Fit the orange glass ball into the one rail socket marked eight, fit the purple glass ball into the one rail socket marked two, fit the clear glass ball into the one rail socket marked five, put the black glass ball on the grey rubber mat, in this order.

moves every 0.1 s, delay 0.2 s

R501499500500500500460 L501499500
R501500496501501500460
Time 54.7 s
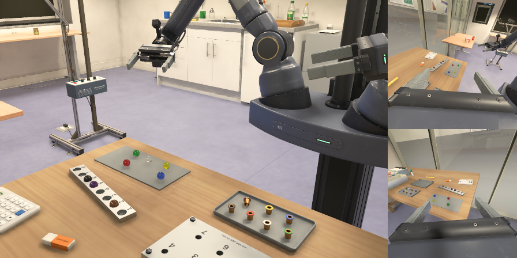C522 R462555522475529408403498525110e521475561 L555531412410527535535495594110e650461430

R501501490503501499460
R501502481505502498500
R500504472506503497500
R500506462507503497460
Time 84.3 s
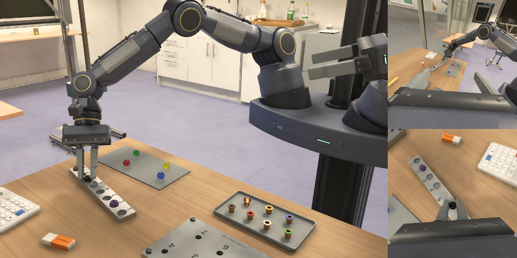C522 R434606435505585448400500492018e494513489 L556531412410527535535495594110e650461430

R501494501
R501488501
R502480504500504500500e507485498
R503476509500509500500
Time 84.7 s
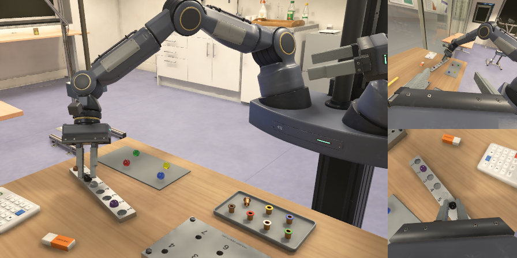C522 R434603435504585448400500492018e494512489 L556531412410527535535495594110e650461430

R507475519501513500500
R512479531502515500500
R516486542501517500500
R518493547501517499500
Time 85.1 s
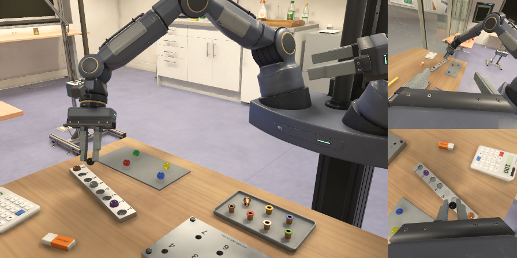C522 R436594441496586448400500507018e499501490 L556531412410527535535495594110e650461431

R517499547501517499500
R515504540501517499500
R512508533502516500500
R508510524502514500500
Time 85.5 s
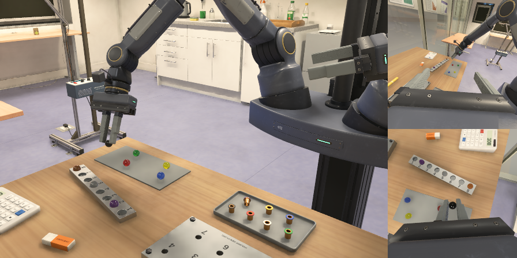C522 R444593462482586453407501536018e506484502 L556531412410527535535495594110e650461430

R505510514501511500500
R502509506500508500500
R501506502500506500500
R500503501
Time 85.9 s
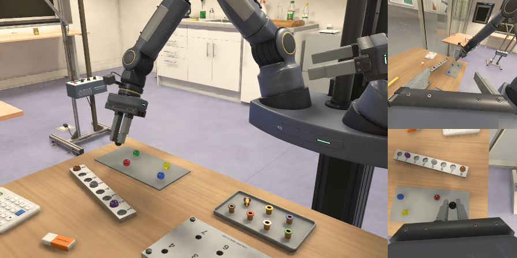C522 R446597469474587458414500552018e506483505 L556531412410527535535495594110e650461430

R500501501500501500500
hold
R501499500
hold
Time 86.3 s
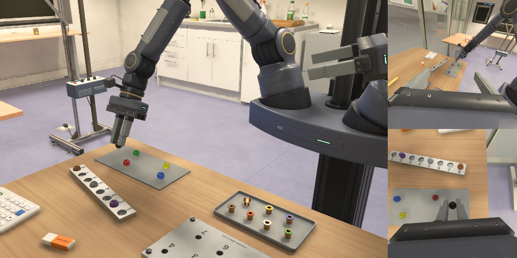C522 R446598470473587459416500554018e506483505 L556531412410527535535495594110e650461430

hold
hold
R499506497
R497512494
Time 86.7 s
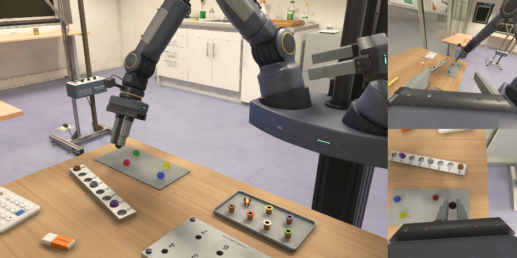C522 R446598469473587459416500554018e506483505 L556531412410527535535495594110e650461430

R497513494
R499511497
R500509499
R500506500
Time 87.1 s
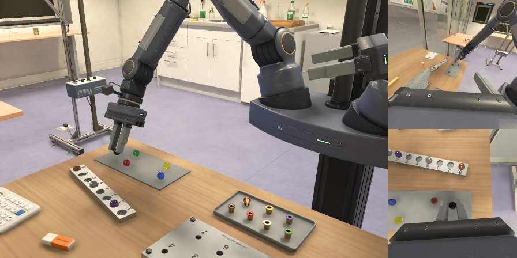C522 R445603467473587459416500554018e504487503 L556531412410527535535495594110e650461430

hold
hold
hold
R501499500500500500513
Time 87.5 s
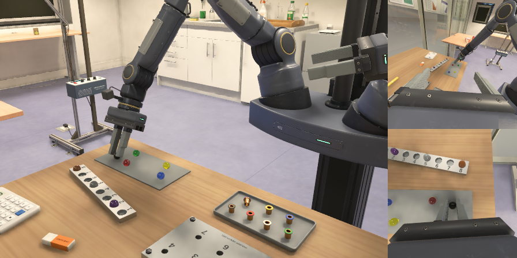C522 R445606467473587459416500554018e502489503 L556531412410527535535495594110e650461430

hold
hold
hold
hold
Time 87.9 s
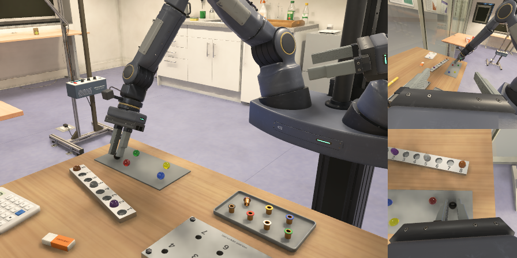C522 R445606467473587459416500554031e502489503 L556531412410527535535495594110e650461430

R501494500
R501488501
R502481501
R503474501500500500540
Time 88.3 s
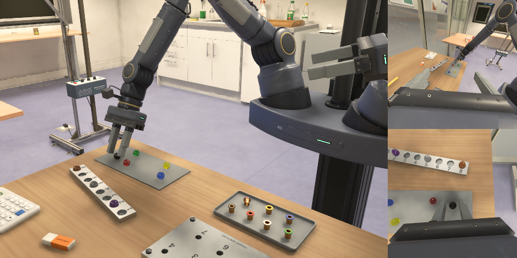C522 R445603467473587459416500554031e503487503 L556531412410527535535495594110e650461430

R507467504500500500540
R512461507500500500540
R520458510500500500540
R526460512500500500540
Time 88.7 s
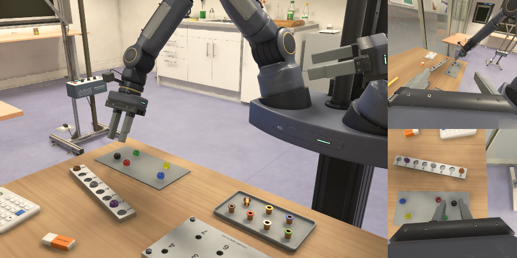C522 R448590469473587459416500554038e512478504 L556531412410527535535495594110e650461430

R525468512500500500540
R522476511500500500540
R516485508501500499539
R510492505
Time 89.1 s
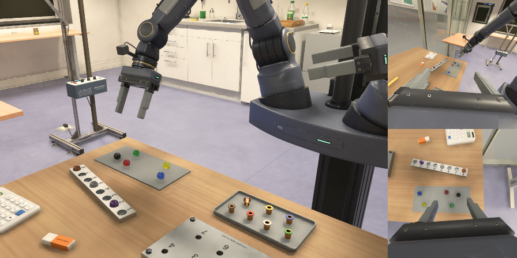C522 R458575473473587458416500554082e525467512 L556531412410527535535495594110e650461430

R505497502500500500500
hold
R501499501
hold
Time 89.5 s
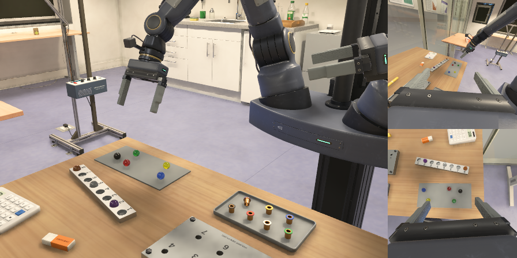C522 R460573475473587459416500555110e528465514 L556531412410527535535495594110e650461430

hold
hold
hold
hold
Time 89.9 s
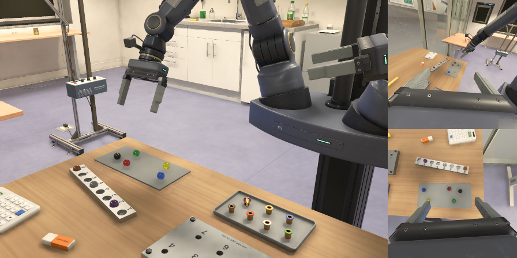C522 R461573475473587459416500555110e528465514 L556531412410527535535495594110e650461430

hold
hold
hold
hold
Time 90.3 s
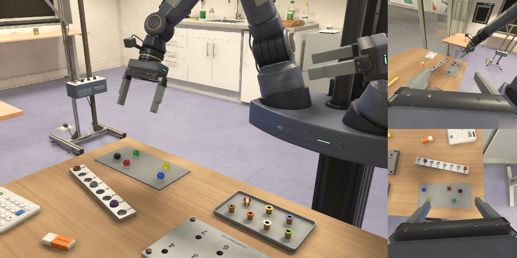C522 R461573475473587459416500554110e528465514 L556531412410527535535495594110e650461430

hold
hold
hold
hold
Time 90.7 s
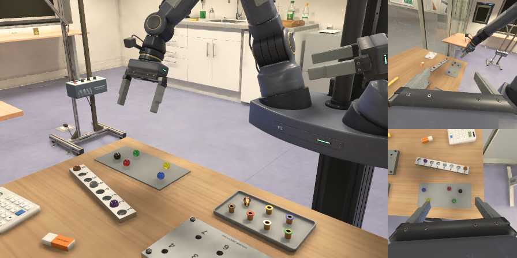C522 R461573475473587459416500554110e528465514 L556531412410527535535495594110e650461430

hold
hold
hold
hold
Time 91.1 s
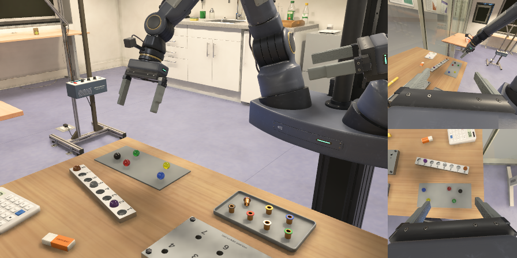C522 R461573475473587459416500554110e528465514 L556531412410527535535495594110e650461430

done
